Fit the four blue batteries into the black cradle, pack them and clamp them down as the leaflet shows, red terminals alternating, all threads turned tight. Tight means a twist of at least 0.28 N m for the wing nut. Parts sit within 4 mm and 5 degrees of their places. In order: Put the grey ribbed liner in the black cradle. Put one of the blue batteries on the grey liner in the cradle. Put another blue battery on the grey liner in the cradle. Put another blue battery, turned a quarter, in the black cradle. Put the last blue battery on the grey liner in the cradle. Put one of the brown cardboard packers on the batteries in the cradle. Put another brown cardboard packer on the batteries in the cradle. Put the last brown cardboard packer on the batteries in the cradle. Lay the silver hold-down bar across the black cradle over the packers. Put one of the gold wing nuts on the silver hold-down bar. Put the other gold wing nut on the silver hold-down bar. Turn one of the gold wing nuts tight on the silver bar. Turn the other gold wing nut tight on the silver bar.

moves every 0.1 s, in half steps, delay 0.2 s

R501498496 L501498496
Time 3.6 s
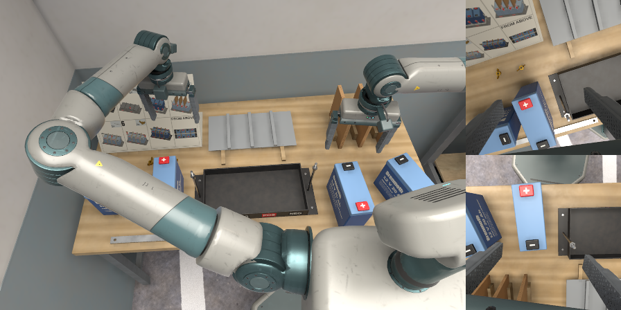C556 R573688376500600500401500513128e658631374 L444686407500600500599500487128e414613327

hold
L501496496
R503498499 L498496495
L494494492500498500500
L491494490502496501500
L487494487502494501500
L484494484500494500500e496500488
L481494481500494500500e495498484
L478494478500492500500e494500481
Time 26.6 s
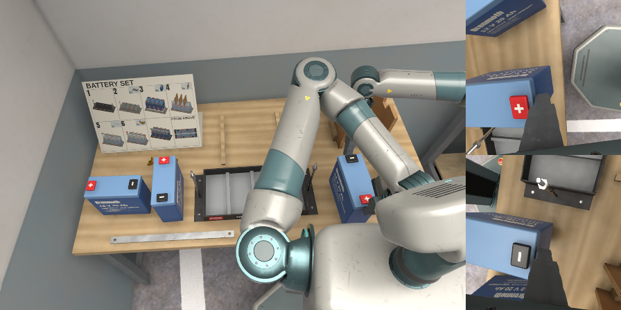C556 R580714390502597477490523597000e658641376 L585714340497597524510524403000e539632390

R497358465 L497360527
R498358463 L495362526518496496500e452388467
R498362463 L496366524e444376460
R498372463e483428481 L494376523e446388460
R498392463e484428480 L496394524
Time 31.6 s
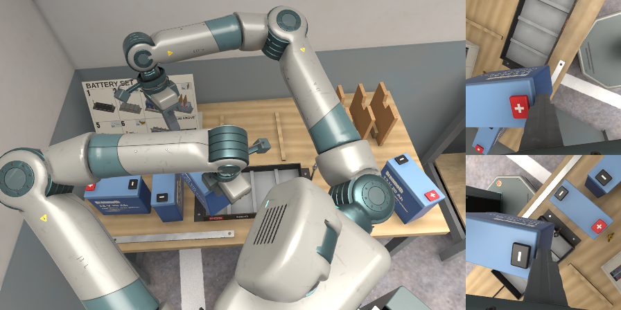C556 R453675382513597480448524582000e529618415 L479676339486597520552524418000e405615312

R550472532485542495500 L459472569520544505500
R549478530484544497500 L461478571520544505500
R545498524485542499500 L463496572520542503500
R541522516485538499500 L465518570522540503500
R530554498485528499500 L475550559521528501500
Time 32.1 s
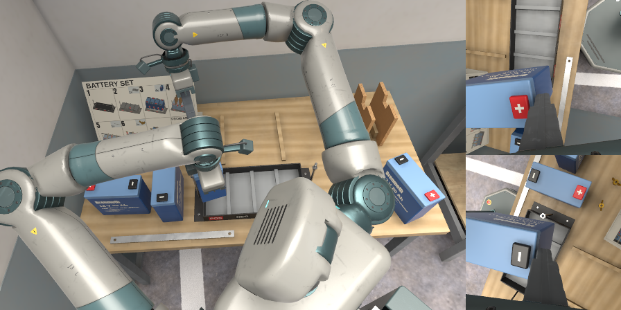C556 R462676397505597477478524595000e545620419 L473677348494597523522524405000e397626309

R519580481484516499500 L484574547521516501500
R509596467e506560519 L491590537521506501500
R504602459 L494594530
R500598456 L498590529
R501588454 L499580527
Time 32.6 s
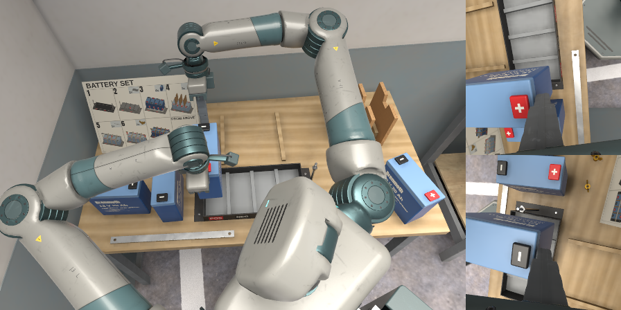C556 R466695404501597477494523597000e552630423 L468696354498597524505524403000e392644309

R502568456 L500558530
R502542456 L500534530
R500514456 L500506532
R500492456
hold
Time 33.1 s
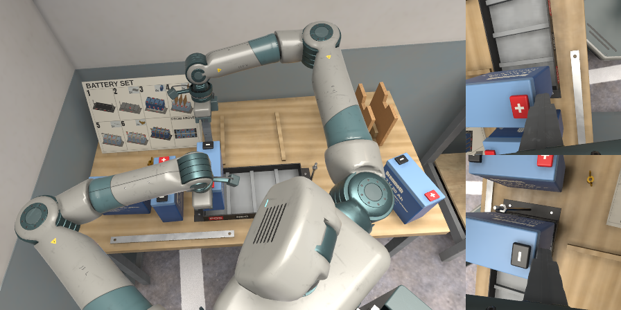C556 R467715404501597477495523597000e551639425 L468716354498597524505524403000e391657309

L498466531523498502500
hold
hold
R500474458 L500468532
R502476456482496498500 L500468532519498500500
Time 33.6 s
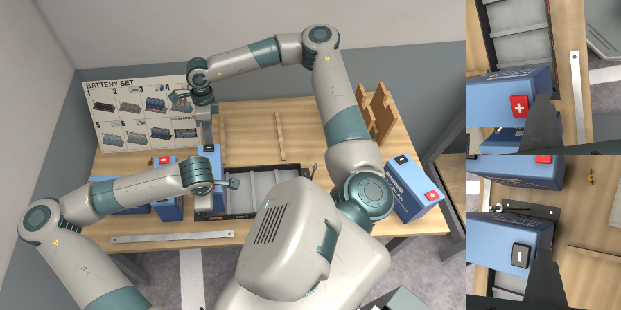C556 R467717403501597477495523597000e551640425 L468718353498597524505524403000e391658309

R502478456 L500470530
R502478456
R500482456 L500474532
R500486458 L500478532
R500494458 L500486532
R500500458 L500492532
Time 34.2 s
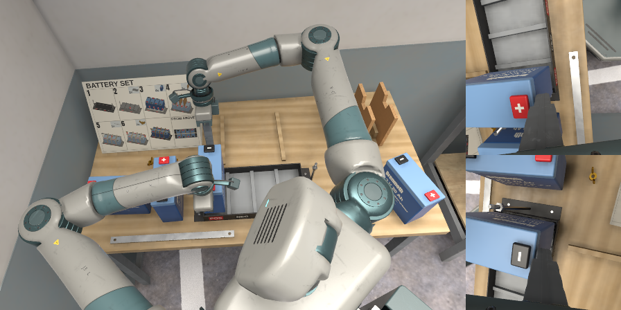C556 R467718403501597476495524597000e551640425 L469719353499597523504523403000e391659309

R500502458 L498496531
R500502458e485518501 L498496531
R500498458e489512501 L497492533
R500496458 L500488532
R500494458 L500486532
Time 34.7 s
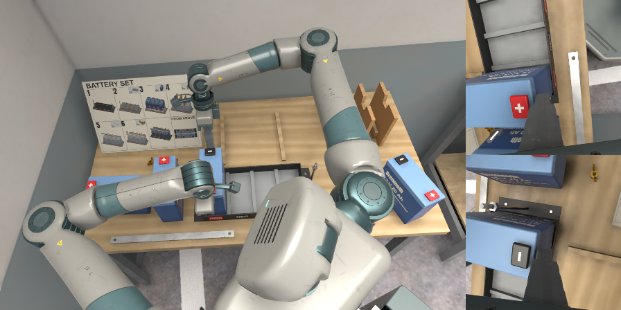C556 R467723403502597476495524597000e550643426 L469724353499597523504523403000e391663309

R500496458 L500488532
R500496458 L497490533
R500496458 L497488533
R499490460 L497482533
hold
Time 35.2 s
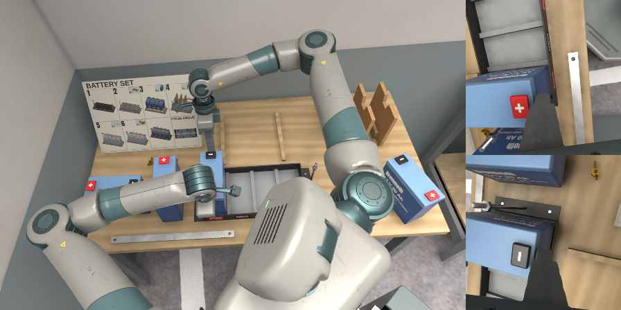C556 R467728403502597476495524597000e550645426 L469728353499597523504523403000e391666309

R500488458483496500500
hold
hold
R500486477492498499500 L497482514510498501500
R500486494498498499500 L498482495504498501500
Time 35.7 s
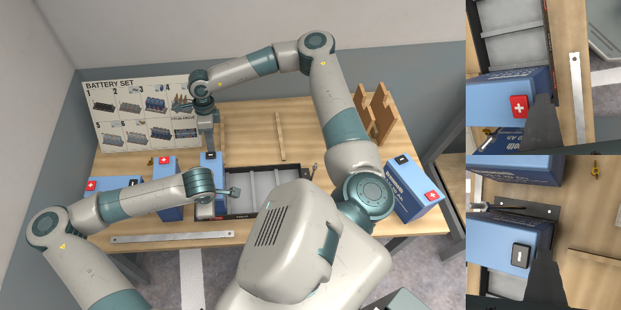C556 R467728403502597475495525597000e549645426 L469728353499597525505525403000e390666308

R501484509498498499500 L498482480502500501500
R502480520498500499500 L498480470
R501470522 L500476470
R497460514 L497462484502500501500
R492436506 L493436496
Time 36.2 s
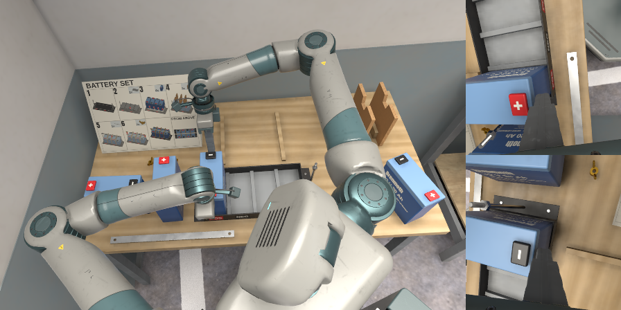C556 R468726405502597476495524597000e550644426 L469726350499597524505524403000e389665307

R481418500 L482418496
R451426494500498500500e445464487 L456428493
R419448491 L425450491500498500500
R393476491 L400476491
R382492491502498501500 L389490491498498499500
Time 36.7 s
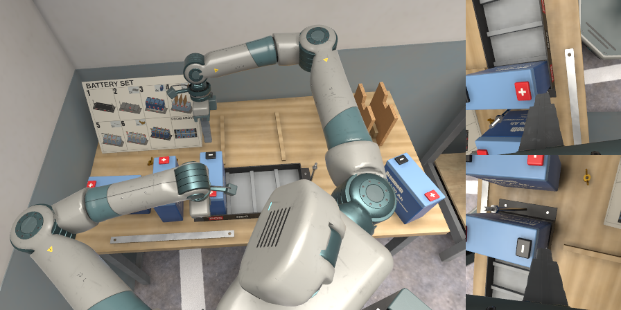C556 R463714406502597475495525597000e544638424 L464714349498597525505525403000e385655302

R382502491502498501500 L388502493498498499500
R387510491 L393508493498498499500
R393522491504498501500 L399520493497498501500
R403532492 L409530494
R426536494 L429532497
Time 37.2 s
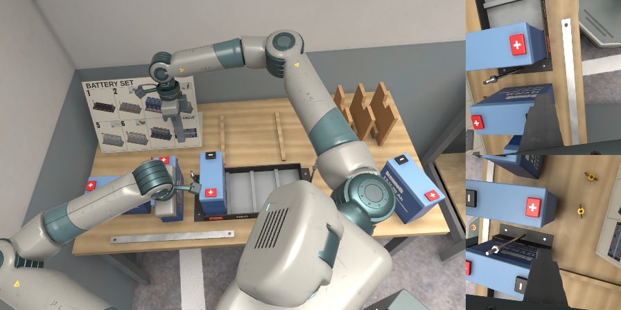C556 R439713405503597475494525597000e520640417 L442713348499597524506524403000e373658282

R451532496503500503500 L453530496
R473520497 L475518498
hold
hold
hold
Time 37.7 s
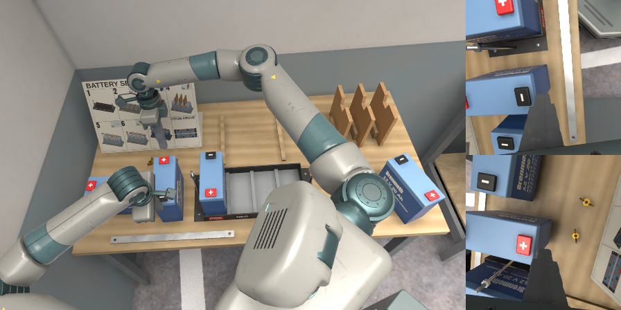C556 R426720404503597477493523597000e509644413 L429719347498597523506523403000e370662273

hold
R503498499 L501498498498500499500
hold
R504498499
hold
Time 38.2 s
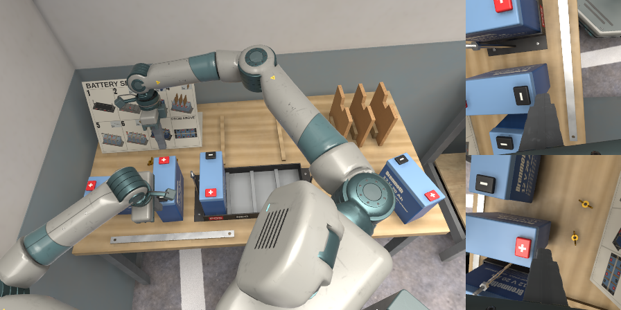C556 R426720404502597477493523597000e509644413 L429720347498597522507522403000e370662273

hold
hold
R503510499 L502510501
R503524497 L503526503
R504542493 L502544505500498500500
R503552491 L504552508
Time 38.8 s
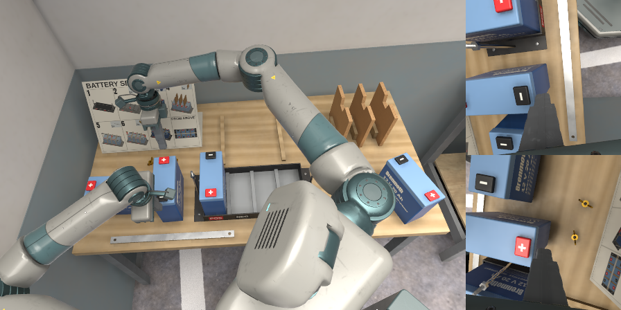C556 R426721404502597477493523597000e509645413 L429720347498597522507522403000e370663274

R505548485e494520498 L502546513
R505534480e496516499 L500534517502500501500
R503518472497498501500e494512498 L501516522506500502500
R501508466494498500500 L500502525510500501500
R500504464489498501500 L499496527512500502500
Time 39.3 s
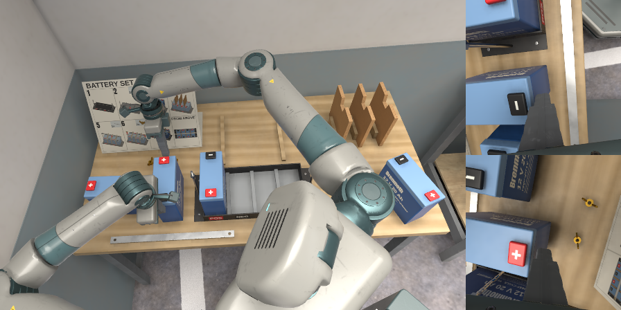C556 R426730402502597477493523597000e509649414 L429730350498597522507522403000e371669275

R501504454487496500500 L499492534513500500500
R500504451487496500500 L498492535513500500500
R500504451487496500500
hold
hold
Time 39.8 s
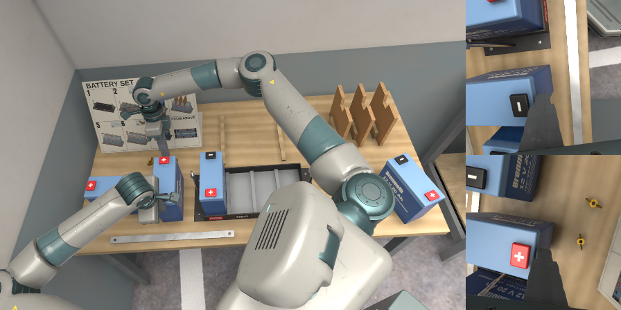C556 R426730401502597477493523597000e509650414 L429730351498597524507524403000e371669275

R497490453483496500500 L496476537518500502500
R497472454 L493460538523500502500
R497454454 L495442539
R499432455 L498422537
R504398453 L505390534
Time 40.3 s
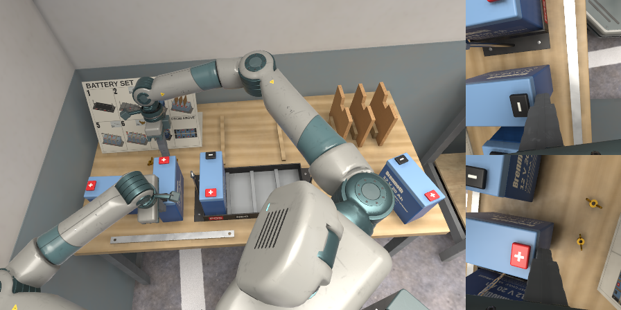C556 R426730401502597476492524597000e510649414 L429730351498597523507524403000e371668274

R509366450 L512364532
R514350452e493470496 L517348531e501418509
R516344455e501442490 L519342532
R515346457e502438488 L518342534
R516344459482496502500e505428485 L518344534
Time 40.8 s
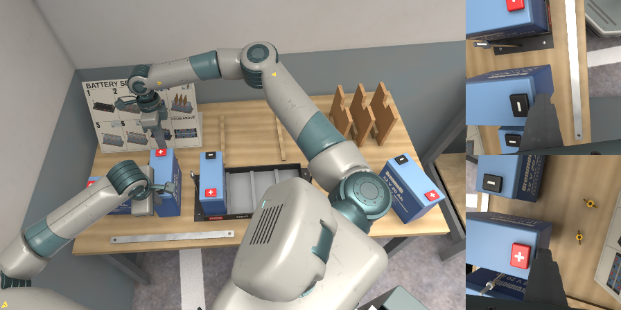C556 R427714401503597477493523597000e512640414 L430713351498597523507523403000e371655277

R517342457 L519342532
R521342457 L526344530
R538350456 L541352529
R559364459 L562366530
R590394461 L591398531
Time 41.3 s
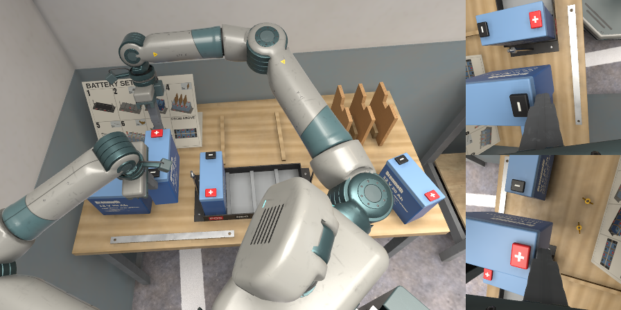C556 R431688402502597477493523597000e517625412 L433687352498597524507524403000e375637280

R612424464 L614428533
R628448466483498500500 L628452534
R632462467 L632464535520500498500
R632468467e612506526 L631472532
R630472467 L629476530
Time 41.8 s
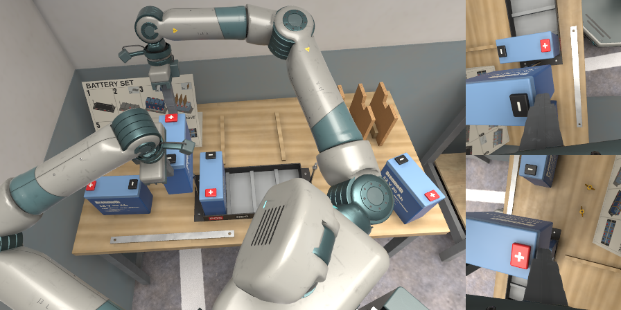C556 R450676403501597477493523597000e538620418 L453675353497597524507524403000e386626295

R629478464 L627482529
R626486465 L626490529
R620506465485498499500 L617506530
R608528468 L606526530
R579556466484498499500e571548510 L576554531
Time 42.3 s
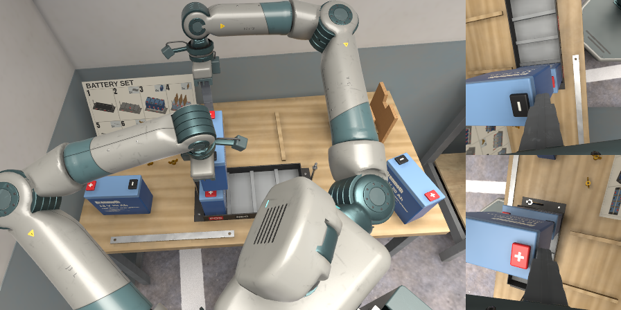C556 R477677404501597476493524597000e563624421 L479677354498597524506524403000e403621313

R548578464 L545576528519498500500
R522592461 L518590527
R507598460 L501594528
R504596459 L499588527
R504588459e494550511 L498580529
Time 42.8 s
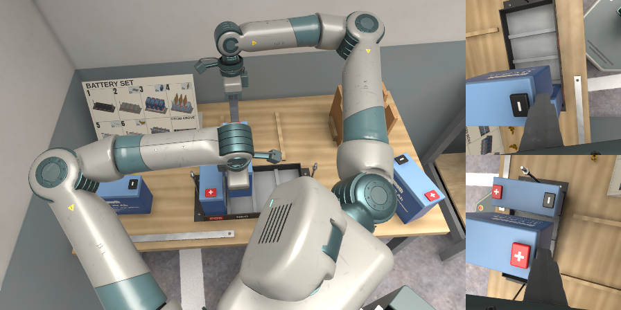C556 R490696405501597477494523597000e574634424 L492696355498597524506524403000e410633323

R505566460 L500558530
R505542460 L500534530
R502514458 L498506529
hold
L496474530
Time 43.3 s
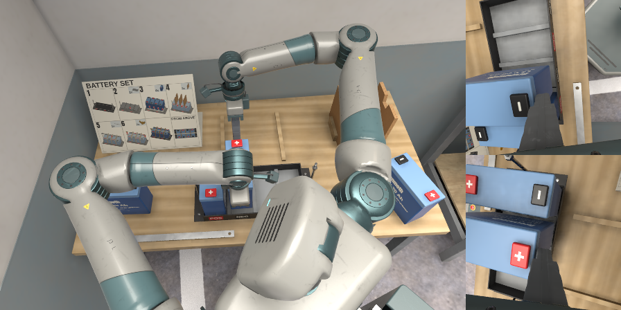C556 R490716405501597477494523597000e575642425 L492716355498597523506523403000e410645326

hold
R502476463
R502476463
R503476461482498498500 L497470533521498501500
R503478461 L496472530521500501500
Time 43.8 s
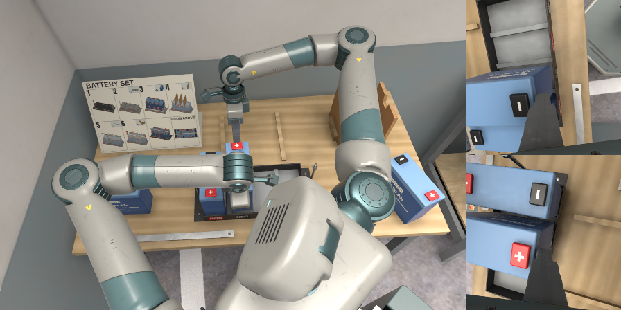C556 R490717404501597477494523597000e574642425 L492717354498597523506523403000e410645326

R504480459482500496500 L496474530
R504482459 L496474530521500501500
R504482459 L496476530
R503486461 L496480530
R503492461484498499500 L498486531
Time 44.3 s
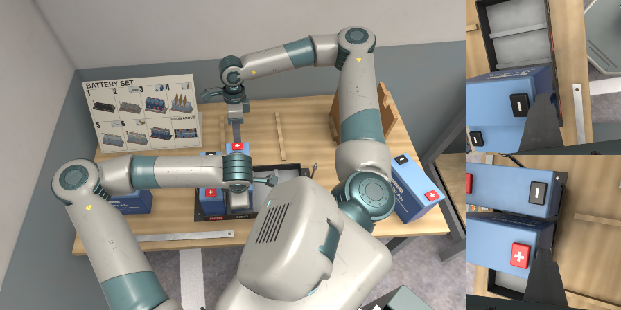C556 R491718404502597476495524597000e574643425 L492718354499597523505523403000e410646326

R503498461 L497492533521498501500
R500504462 L497496533
R500506462 L497498533
R500504462 L498496531
R501500460 L498494531
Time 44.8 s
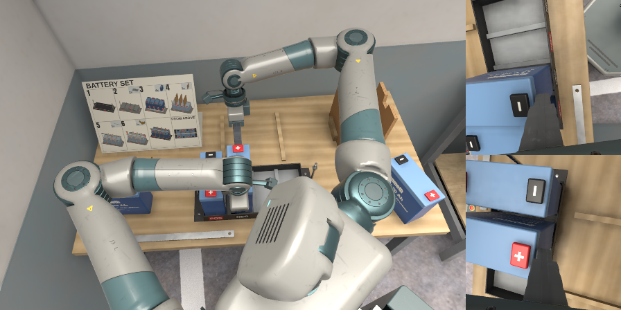C556 R491722404502597476496524597000e574645425 L492722354499597523504523403000e410649326

R501496460 L498490531
R501498460 L498490531
R500498462 L495492532
R500500462 L495492532
R500494462 L497488533
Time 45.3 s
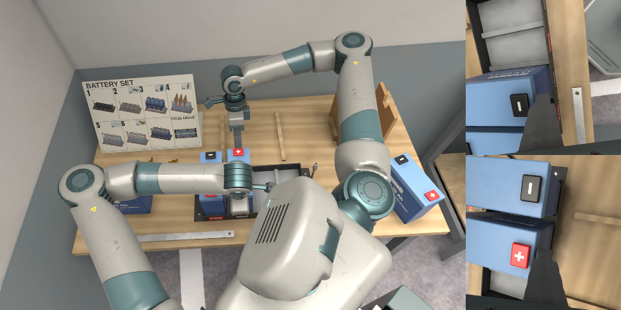C556 R491727404502597476496524597000e574648426 L492727354499597524504524403000e410653326

R500490462 L497484533
hold
hold
R501488479492498499500 L497484514510498501500
R501488496498498499500e494494500 L499484497502498501500
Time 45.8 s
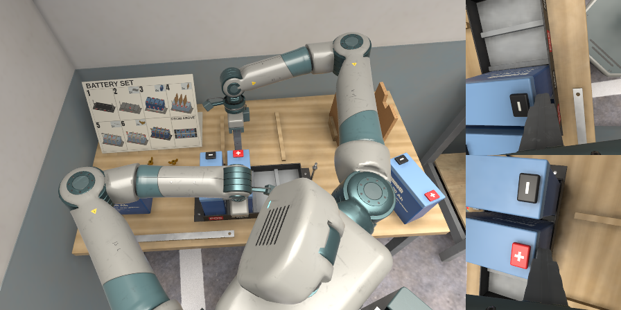C556 R491728404502597476496525597000e573648426 L492728354499597525504525403000e409654326

R502484511498500499500 L498484482502500501500
R503478522498500499500 L497480472
R500466523 L495470471503500499500
R495454513497498501500 L486456485501496498510
R482438502498488506500 L458438498500488494509
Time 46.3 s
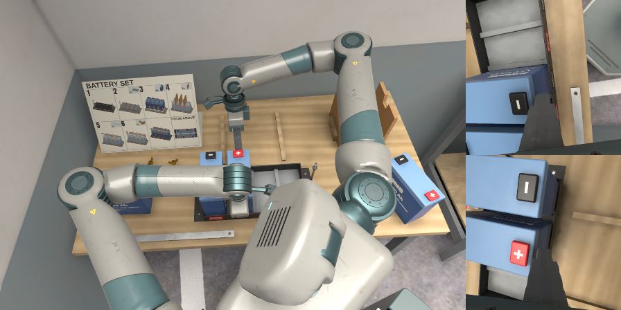C556 R491726406502597476496524597000e574646426 L492726351499597525504525403000e408652325

R470432494496480511500 L427432502499480489508
R456442487497470516500 L397440505499470485500
R448458484497466520500 L378454509498466482518
R443474480499462521500 L371468513496462482500
R443480480498462523500e470498502 L370474516494462481510
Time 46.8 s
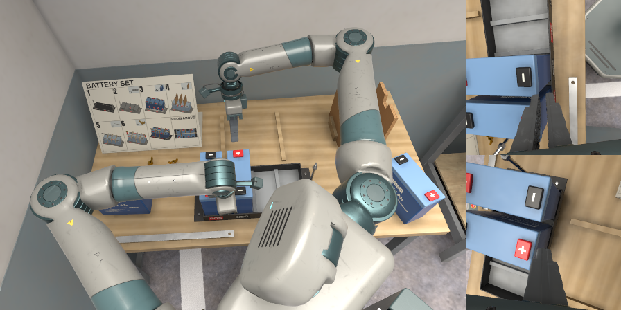C556 R486715407499597474482525595000e571643426 L479715352503597524518524405014e393647311

R442486478500462523500 L371480517493460483500e425508392
R439488475502462526500 L373484518491460482510
R438492470505462527500 L376488521491460484500
R437494468505462527500 L376490521491460484511
R434496465508462526500 L380492524490460486500
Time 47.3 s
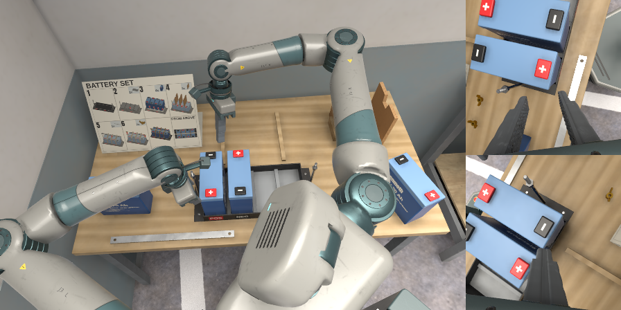C556 R474712403490596473453520586000e565644426 L452710356509597521547514413048e377649289

R432498464510462525500 L382492523488458485511
R428498463514462526500 L384492523487458487500
R427498460516462527500 L386492524487458489511
R424496457518462527500 L388494525486458491500
R421496454519462525500e438500496 L390494524484458490511
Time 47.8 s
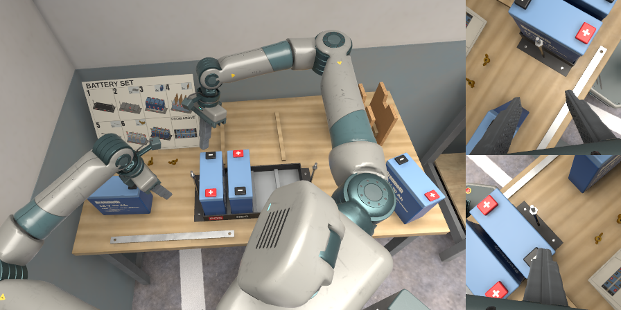C556 R460712396480595475429503570000e556646426 L427709361515598516571501430081e372652278

R417498452521460524500 L393494522484458492500
R413500451524460523500 L394496520483458494511
R410504448528460522500 L395500521483456494500e508492520
R406508447529460521500 L398504520484456497512e509492522
R403516445532460517500 L401510519484454499500e512494527
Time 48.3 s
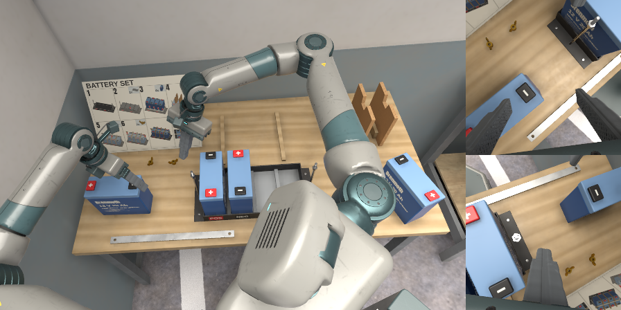C556 R442713387470594482413481546000e542646425 L404709366518598509588488455103e372652278

R399522444535460516500 L402516515483454500510
R401524445533462514500 L407520512483456500500
R407524451532466511500 L416522509485460501503
R426522462526474509500 L436520508489468502500
R448518474519482507500e440504473 L458518505492478504500
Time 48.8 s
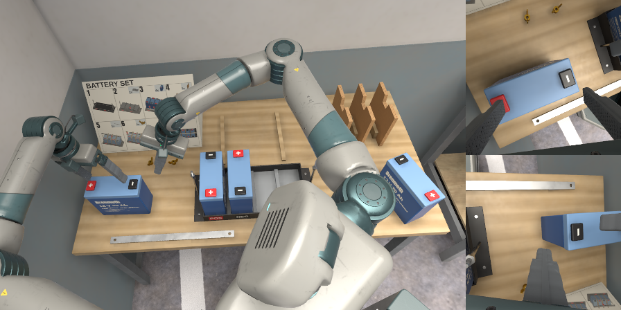C556 R421717376463593494408464513000e520646418 L383712370519598502597482487128e374651284

R472512484511490504500e465502484 L480510502
Re484502492 L494504500499494504500
hold
hold
hold
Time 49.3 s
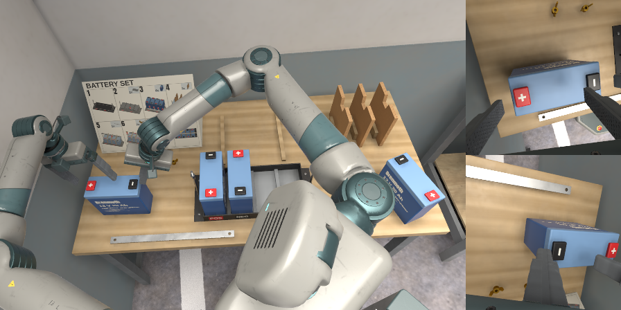C556 R412720371460592500408460499000e512646415 L376715371517598500598483501127e375652286

hold
hold
L503496499
L504496501
hold
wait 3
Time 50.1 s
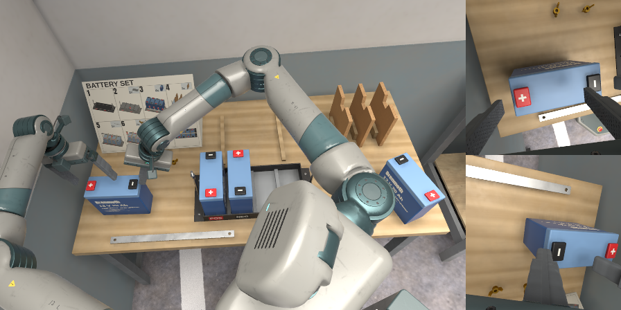C556 R412720371460592500408460499000e512646415 L376715371517599500599483501127e376652286

R503510499 L503510497
R503524499 L503524497
R503544499 L503542497
R501552498 L505552498
R496548499 L511548498
R490534499499500502500 L518534498501500498500
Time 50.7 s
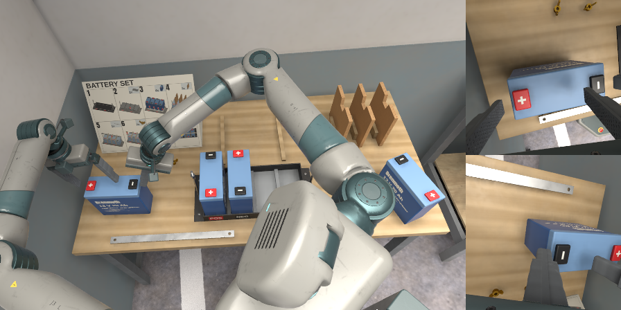C556 R412726371460592500408460499000e511650415 L376721371517599500599483501127e375656286

R484516499501500504500 L526520498501500496500
R480502497499500508500 L533508503501502492500e505506510
R475494498501500511500e498512499 L537504504501502490500e506506513
R469490498500500513500e491506495 L542502506500504487500
R465476498501498515500 L544496507501504490500e506510513
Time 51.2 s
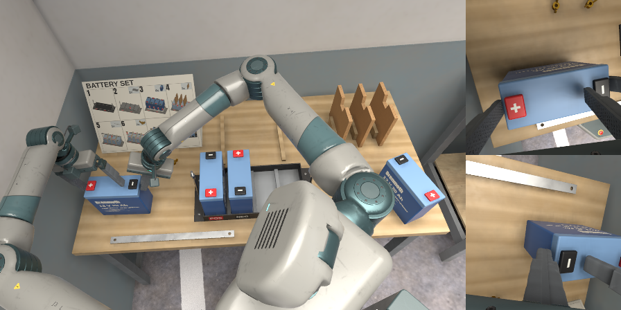C556 R410731371458591500409458499000e510654415 L379725371518598501598482501128e375658285

R465462498500498517500 L546488507501504492500e506500513
R475460498 L556486509501504492500e508500513
R492460499502500520500 L573484508e508502513
R520460498 L599484507e507504515
R541460497 L623484504
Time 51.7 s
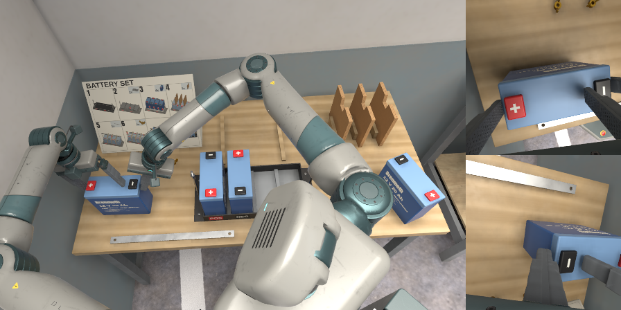C556 R411731371458591500409458499000e511652415 L379726371515599501599485501128e375657284

R544460496 L626484503
R533464497500498517500 L609484504
R518478498499500510500 L573490502
R510492495499500504500 L540496499499502489500
R512496496499500502500 L512494496500500494500
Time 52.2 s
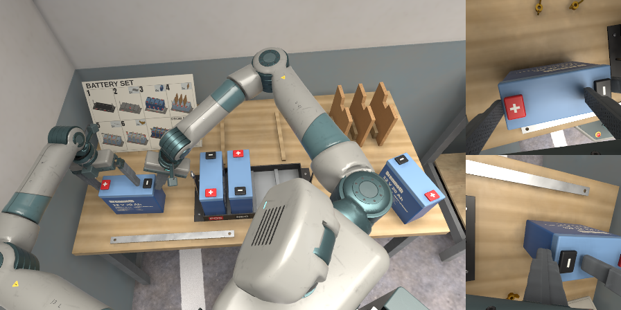C556 R424731372459591500409459499000e520651419 L393726371516599500599484501128e375657285

R520490496499500502500 L495488496499500496500
R522468497499500502500 L491466497499498497500
R519448500500500500500 L486444497
R509440499499500496500 L479442499
R504448499499500491500 L465454498501500498500
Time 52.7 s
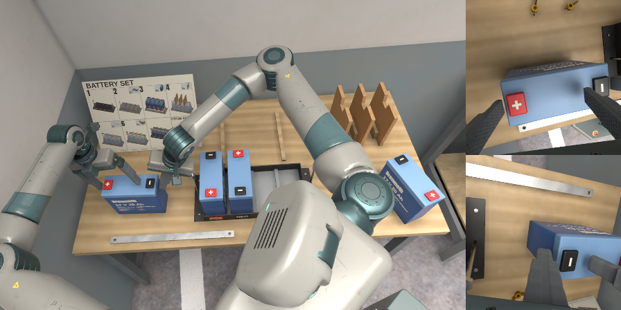C556 R428727371460591500409460499000e522649420 L392721371517599500599483501127e375656285

R504464499499500485500 L444478498499500496500
R507480498499500478500 L427498498500500494475
R507490498500500477500e474486489 L423510497500500494500e506508513
R507494498501500479500e464482481 L427514498500500494460
R507496498501500484500 L444510498501500496460
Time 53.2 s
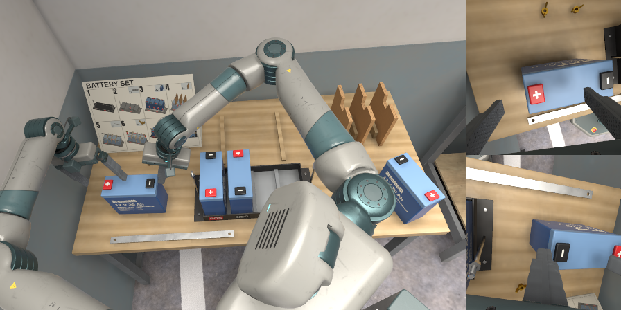C556 R428720371470595499405470500000e519643418 L380717371521598500598479501127e375655286

R505496498501500490500 L463504498501500498460
R505496498500500494500 L482502498500500500460
L494498500499500502460
L500498500499500502460
L503498499501500503460
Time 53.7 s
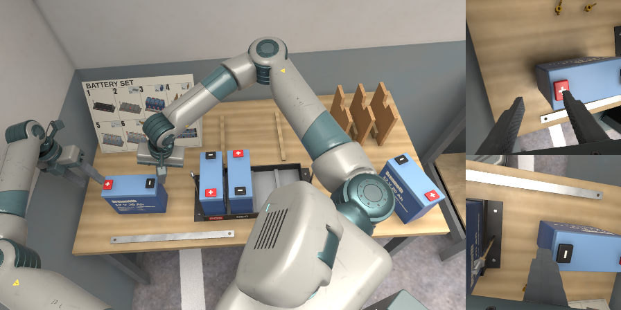C556 R429720371478597500403478500000e515640416 L372719371523597500597477501047e376655287

L503498499502500501479
hold
L503496499500500500500
hold
hold
